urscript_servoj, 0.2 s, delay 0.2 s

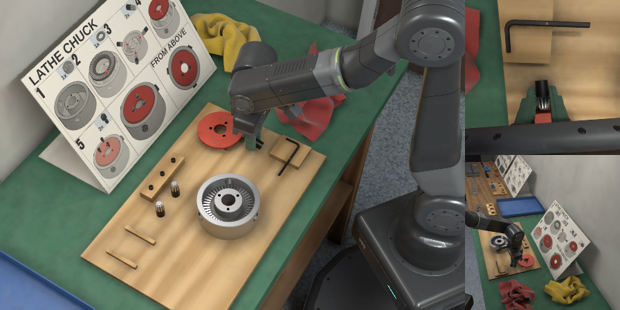R joints 38 23 98 0 59 9, 339 -301 30, 0 1 -100, 74 68 0, 17. Torso joints 347. Camera 715 489 1147, -23 -55 -80, -92 39 -1
servoj([0.6638, 0.4035, 1.7092, 0.0029, 1.0327, 0.1633])
rq_move(214)
set_torso([0.347])

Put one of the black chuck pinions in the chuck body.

servoj([0.6623, 0.4095, 1.7153, -0.0023, 1.0170, 0.1674])
rq_move(202)
